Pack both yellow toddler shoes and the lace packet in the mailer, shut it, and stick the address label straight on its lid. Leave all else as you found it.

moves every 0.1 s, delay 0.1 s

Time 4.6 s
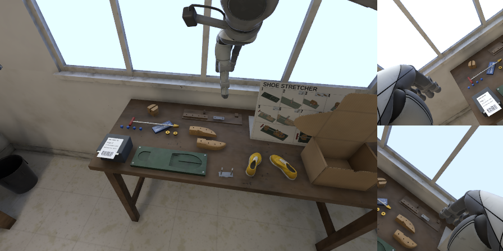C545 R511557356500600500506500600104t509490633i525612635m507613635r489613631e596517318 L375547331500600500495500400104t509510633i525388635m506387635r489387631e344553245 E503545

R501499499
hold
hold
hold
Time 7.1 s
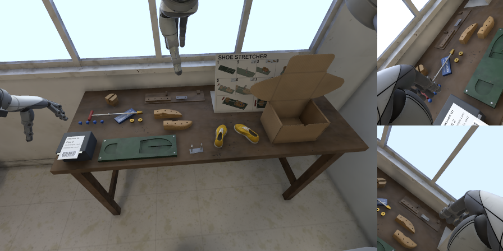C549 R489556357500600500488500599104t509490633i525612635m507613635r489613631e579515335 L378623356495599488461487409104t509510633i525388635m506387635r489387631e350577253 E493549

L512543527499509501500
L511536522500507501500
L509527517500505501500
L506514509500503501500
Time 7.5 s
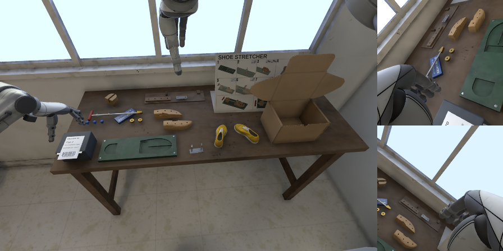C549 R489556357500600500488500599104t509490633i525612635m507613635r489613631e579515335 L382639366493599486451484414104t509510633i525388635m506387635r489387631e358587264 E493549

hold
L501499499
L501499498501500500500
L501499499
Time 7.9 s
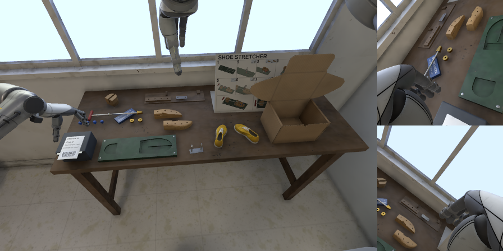C549 R489556357500600500488500599104t509490633i525612635m507613635r489613631e578515335 L383642368492599486450484415104t509510633i525388635m506387635r489387631e360589268 E493549

hold
R501500498499500501500
R500502495497501503500
R498505490494501505500
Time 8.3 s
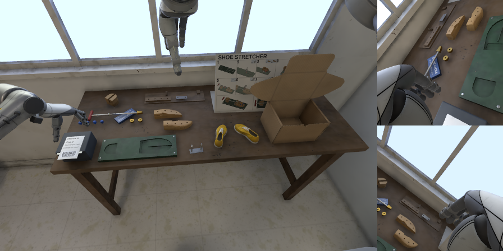C549 R488556356499600499488501599104t509490633i525612635m507613635r489613631e579515335 L383642368492599487449484415104t509510633i525388635m506387635r489387631e360589267 E493549

R496507484490502507500e504509502
R494508479486503510500e506509501
R493509474482505513500e508513501
R492507470478506515500e509518502
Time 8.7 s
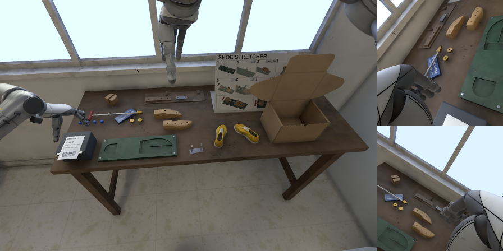C549 R485559349488598483491516598104t509490633i525612635m507613635r489613631e580518335 L383642368492599487449484415104t509510633i525388635m506387635r489387631e360589267 E493549

R490504466474508517500e510520502
R489499463470511518500e512524502
R489493461465513519500e513527501
R489484461461515519500e515528500
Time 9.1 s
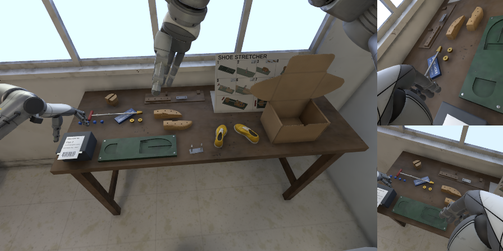C549 R480560336466583457495544589104t509490633i525612635m507613635r489613631e584525336 L383642368492599487449484415104t509510633i525388635m506387635r489387631e360589267 E493549

R490476464456518519500e517528498
R493467470451520518500e518532497
R496458479447521516500e518533496
R500452491442522514500e519534494
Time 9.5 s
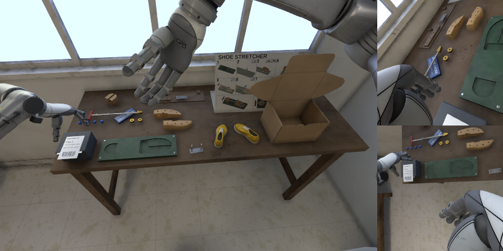C549 R474547319432528432495591542104t509490633i525612635m507613635r489613631e591536335 L383642368492599487449484415104t509510633i525388635m506387635r489387631e360589267 E493549

R504449505438523512500e519536493
R510449520434522510500e521536490
R516451536430521508500e521536488
R523455552427520507500e521536486
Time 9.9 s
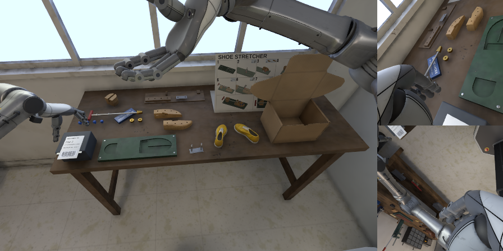C549 R474523324413467463482590460104t509490633i525612635m506613635r489613631e599547332 L382641368492599487449484415104t509510633i525388635m506387635r489387631e360589267 E493549

R530461568425521507500e523534483
R537471581423521508500e524530481
R545485590421520509500e525525479
R552503592419519510500e525521478
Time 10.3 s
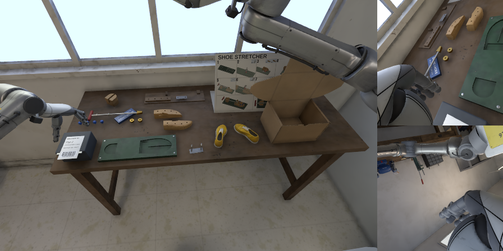C549 R487509357416459535457510410104t509490633i525612635m506613635r489613631e609558325 L382642368492599487449484415104t509510633i525388635m506387635r489387631e360589267 E493549

R558520587420519510500
R561532575425519510500
R561537559433520510500
R559539544440520509500
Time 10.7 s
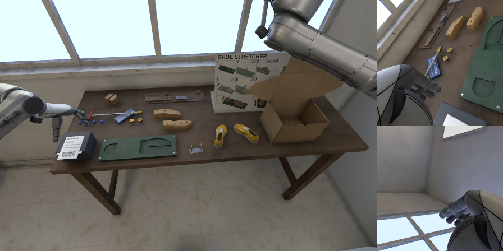C549 R510520393433515573444426463104t509490633i525612635m506613635r489613631e620563316 L382642368492599487449484415104t509510633i525388635m506387635r489387631e359589267 E493549

R556540529445519508500e516505482
R553541517449518507500e515502483
R548541505453517506500e513500485
R544539496456516505500e512499486
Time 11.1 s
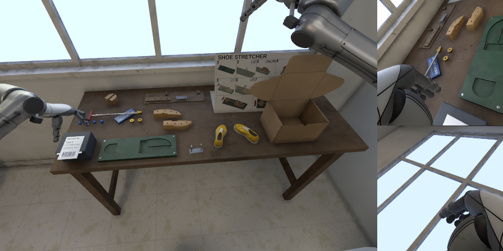C549 R532539404445561558454421539104t509490633i525612635m506613635r489613631e628564308 L382642368492599487449484415104t509510633i525388635m506387635r489387631e359589267 E493549

R540536489459515504500e511497487
R535533483462514503500e510496488
R531529479466513502500e509495489
R527525476470511501500e507495491
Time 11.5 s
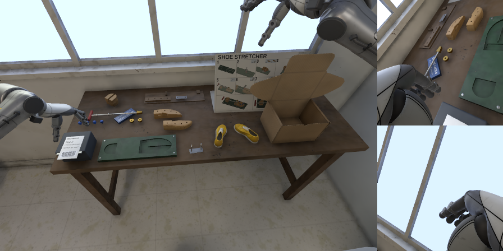C549 R548555398449582527471454584104t509490633i525612635m506613635r489613631e633563301 L382641368492599487449484415104t509510633i525388635m506387635r489387631e359589267 E493549

R523521476474509500500e506495492
R519516478478508500500e504495495
R516513480481507499500e502496498
R512509483485505499500e502497498
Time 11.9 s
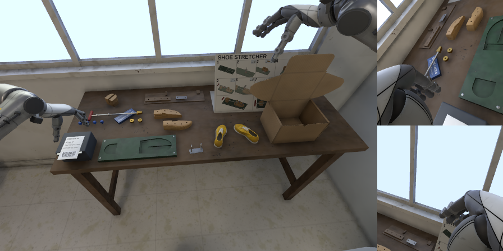C549 R557564388449586504483486598104t509490633i525612635m506613635r489613631e636561296 L382642368492599487449484415104t509510633i525388635m506387635r489387631e359589268 E493549

R509506487489504499500e501498499
R506503491494502499500
R503501495497501499500
hold
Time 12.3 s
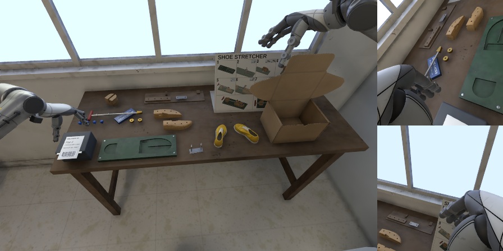C549 R560566383450586495488499599104t509490633i525612635m506613635r489613631e638560295 L382641368492599487450484415104t509510633i525388635m506387635r489387631e359589268 E493549

hold
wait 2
R500498498
R500498497
hold
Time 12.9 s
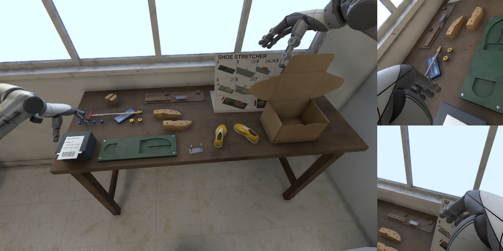C549 R560566383450587494488500599104t509490633i525612635m506613635r489613631e638559295 L382642368492599487450484415104t509510633i525388635m506387635r489387631e359589268 E493549

hold
hold
B501500499
B507500494
B517501486
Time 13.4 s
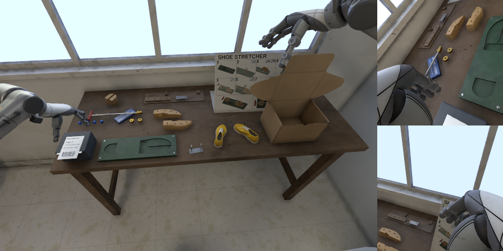C549 R560566383450587494488500599104t509490633i525612635m506613635r489613631e638559295 L382641368492599487450484415104t509510633i525388635m506387635r489387631e359589268 E493549

B529502476
B538502469
B545501463
B548501461
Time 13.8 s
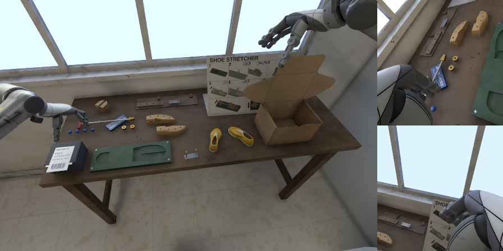C549 R560566384450587494488500599104t509490633i525612635m506613635r489613631e637560297 L382642369492599487449485415104t509510633i525388635m506387635r489387631e360589270 E493549

B548501460
B543501464
B536501469
B527501477
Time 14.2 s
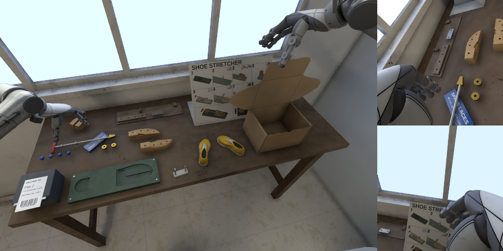C549 R560566383450587494488500599104t509490633i525612635m506613635r489613631e639559294 L382642368492599486450484415104t509510633i525388635m506387635r489387631e360589270 E493549

B516501487
hold
hold
hold
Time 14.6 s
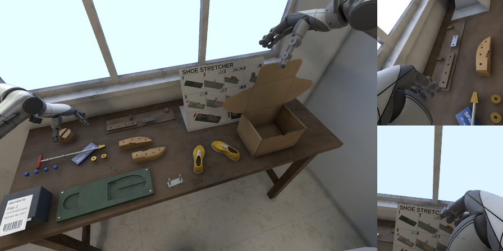C549 R560566382450587494488500599104t509490633i525612635m506613635r489613631e638559292 L382642367492599486450484415104t509510633i525388635m506387635r489387631e359589266 E493549

hold
hold
L500515501
L500530499
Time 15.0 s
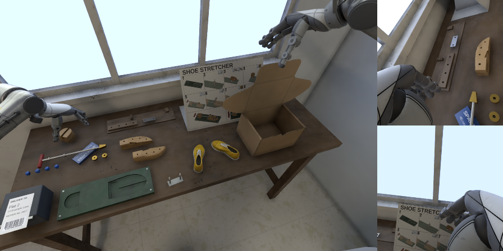C549 R560566383450587494488500599104t509490633i525612635m506613635r489613631e638559295 L382641368492599487449484415104t509510633i525388635m506387635r489387631e359589268 E493549

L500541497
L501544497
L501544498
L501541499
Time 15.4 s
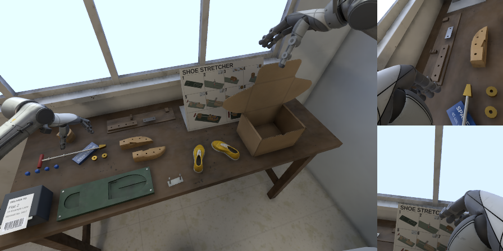C549 R560566383450587494488500599104t509490633i525612635m506613635r489613631e638559294 L382657368492599486449484415104t509510633i525388635m506387635r489387631e363596268 E493549

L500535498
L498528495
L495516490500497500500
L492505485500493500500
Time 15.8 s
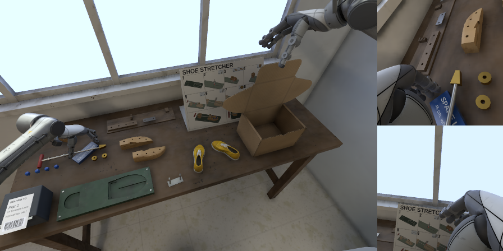C549 R560566383450587494488500599104t509490633i525612635m506613635r489613631e638559294 L382672367492599486449484415104t509510633i525388635m506387635r489387631e367602267 E493549

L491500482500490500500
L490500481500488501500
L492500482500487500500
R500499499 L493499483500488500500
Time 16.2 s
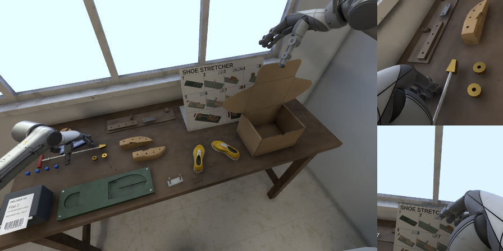C549 R560566383450587494488500599104t509490633i525612635m506613635r489613631e638559295 L379673361494599485461484409104t509510633i525388635m507386635r489387631e365604260 E493549

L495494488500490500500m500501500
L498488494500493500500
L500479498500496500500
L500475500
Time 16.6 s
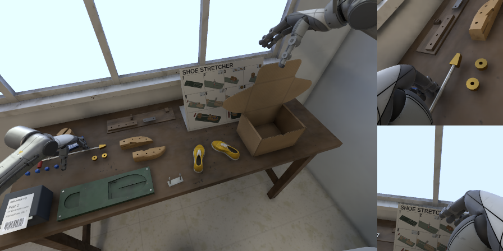C549 R560566383450587494488500599104t509490633i525612635m506613635r489613631e638559295 L377671357496599485474485405104t509510633i525388635m507387635r489387631e363604254 E493549

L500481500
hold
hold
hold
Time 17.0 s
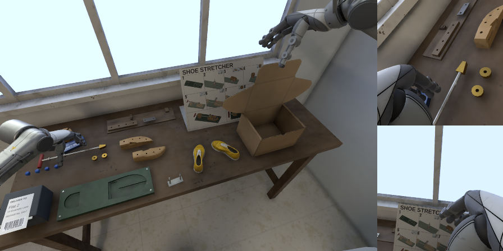C549 R560566383450587494488500599104t509490633i525612635m506613635r489613631e638559295 L377665357496599485475484404104t509510633i525388635m507388635r489387631e361602253 E493549

L492495504505496500500
L484490509511493500500
L480487511515491500500
L479487511516490499500
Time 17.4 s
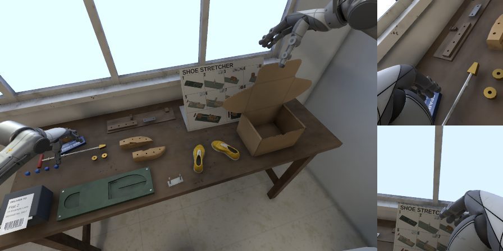C549 R560566383450587494488500599104t509490633i525612635m506613635r489613631e638559294 L374663359497600492480491402104t509510633i525388635m507388635r489387631e361602251 E493549

L478489512516490499500
L477491513516490500500
L476495515516489500500
L474500517516489500500
